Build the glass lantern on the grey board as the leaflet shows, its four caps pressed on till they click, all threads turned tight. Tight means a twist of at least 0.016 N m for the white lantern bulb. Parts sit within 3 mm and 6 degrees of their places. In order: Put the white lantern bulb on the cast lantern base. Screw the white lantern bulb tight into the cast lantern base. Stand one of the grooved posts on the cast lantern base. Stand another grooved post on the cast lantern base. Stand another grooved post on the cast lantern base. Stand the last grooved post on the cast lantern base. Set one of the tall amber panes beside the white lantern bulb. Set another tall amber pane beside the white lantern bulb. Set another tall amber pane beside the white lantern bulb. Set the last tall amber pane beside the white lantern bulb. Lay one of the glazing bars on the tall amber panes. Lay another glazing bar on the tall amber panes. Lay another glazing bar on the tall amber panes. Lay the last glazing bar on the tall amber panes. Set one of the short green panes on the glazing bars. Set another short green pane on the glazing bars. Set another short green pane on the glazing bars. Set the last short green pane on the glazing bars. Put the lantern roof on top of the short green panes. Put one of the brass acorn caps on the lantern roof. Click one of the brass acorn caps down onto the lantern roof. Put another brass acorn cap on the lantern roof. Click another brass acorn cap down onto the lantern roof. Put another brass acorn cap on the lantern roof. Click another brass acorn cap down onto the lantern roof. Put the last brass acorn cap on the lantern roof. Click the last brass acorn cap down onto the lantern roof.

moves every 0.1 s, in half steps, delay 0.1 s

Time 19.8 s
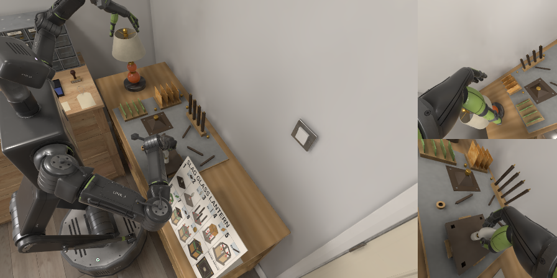C552 R465753428501600498541502591024t514527624i523565625m506567625r490540558l479538554e470702330 L415657522501600499413500451096t515512623i521394624m504394625r487393622l472396602e334655520

R499504496500608497500
R497506497500608497500e497522596
R496504496500610497500e508486608
R497504494497602497500e509470606
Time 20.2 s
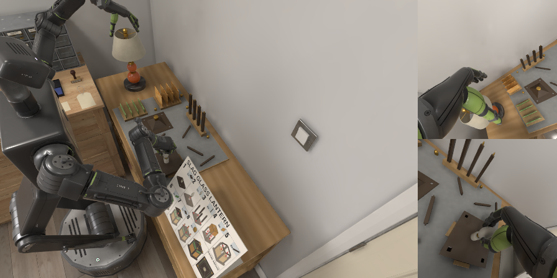C552 R465753428500600499595500533024t513528624i524565625m506568626r490540558l479538554e468711345 L415657522501600499413500451096t515512623i521394624m504394625r487393622l472396602e334655520

R496504496497596497500e509452603
R496504496499598499500e512416603
R497504494499604499500e504410598
R497502494499608499500e493430581
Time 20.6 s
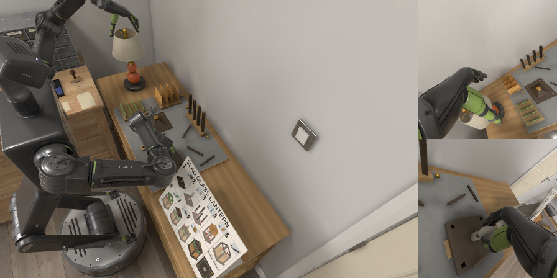C552 R465753428501600499595499468024t514529624i524566626m506568626r490540558l479538554e471699367 L415657522500600499413500451096t515512623i521394624m504394625r487393622l472396602e334655520

R497502494499610499500e486450568
R496504493499608499500i499495499e486454554
R494502494500608500500e487454544
R494502494501608499500t498511497m500495499e490460530
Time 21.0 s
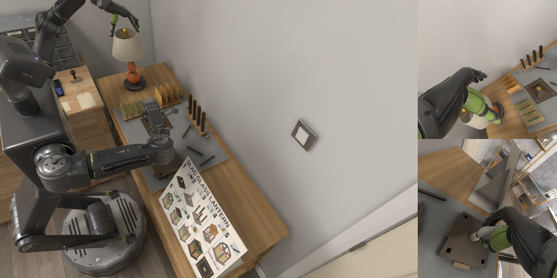C552 R465753428502600498541497409024t516528624i524566626m506567626r490540558l479538554e469686382 L415657523500600499413500451096t515512623i521394624m504394625r487393622l472396602e334655520

R496502496501606499500e496486510
R494502497501608499500
R493502496501608499500
R493502496503608500500
